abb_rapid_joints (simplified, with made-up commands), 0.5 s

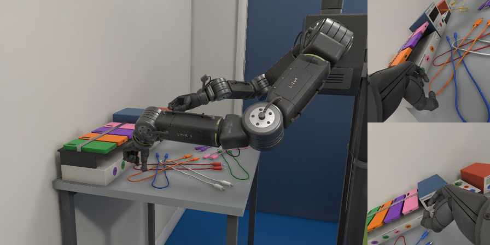R joints 41 29 -65 107 -5 -55 136, 573 7 982, 45 76 -46, 85 -53 -6, 6, tips 14 26 91, 15 53 92, 6 37 62, -8 34 55, -18 33 50. L joints 30 39 -24 72 72 -59 -44, 582 303 860, 5 -5 -100, -73 67 -7, 14, tips 14 -19 91, 15 -56 92, 5 -36 62, -8 -33 56, -18 -33 50. Torso joints 784. Base. Camera 177 1240 1255, 27 -93 -24, -96 -28 1
T_ROB_R: MoveAbsJ [41.0,29.0,-65.2,106.7,-4.9,-55.3,136.3], v10, fine, tool0;
T_ROB_R: g_MoveTo 6.4;
T_ROB_R: Set_thumb [14.4,25.9,90.9];
T_ROB_R: Set_index [14.8,52.9,91.6];
T_ROB_R: Set_middle [5.5,36.8,62.0];
T_ROB_R: Set_ring [-8.5,33.9,55.3];
T_ROB_R: Set_little [-18.1,32.9,49.7];
T_ROB_L: MoveAbsJ [29.9,39.3,-23.7,72.4,72.0,-59.0,-44.0], v10, fine, tool0;
T_ROB_L: g_MoveTo 14.4;
T_ROB_L: Set_thumb [13.7,-19.0,90.7];
T_ROB_L: Set_index [14.7,-55.9,91.7];
T_ROB_L: Set_middle [4.8,-36.3,62.5];
T_ROB_L: Set_ring [-8.0,-33.4,55.6];
T_ROB_L: Set_little [-17.6,-32.6,50.5];
Set_torso [784.1];
Set_base [0.0,0.0,0.0];

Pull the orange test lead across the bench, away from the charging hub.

T_ROB_R: g_MoveTo 6.3;
T_ROB_R: Set_thumb [14.6,26.1,90.1];
T_ROB_R: Set_index [14.8,52.7,91.6];
T_ROB_R: Set_middle [5.5,36.9,61.4];
T_ROB_R: Set_ring [-8.5,33.9,55.4];
T_ROB_R: Set_little [-17.6,33.0,49.1];
T_ROB_L: MoveAbsJ [31.8,39.0,-24.5,68.1,72.4,-60.5,-47.4], v40, fine, tool0;
T_ROB_L: g_MoveTo 7.7;
T_ROB_L: Set_thumb [14.3,-24.9,89.9];
T_ROB_L: Set_index [14.9,-51.4,90.8];
T_ROB_L: Set_middle [5.4,-36.4,60.6];
T_ROB_L: Set_ring [-9.0,-33.8,54.9];
T_ROB_L: Set_little [-17.7,-32.7,48.4];
Set_base [0.0,-0.1,0.0];
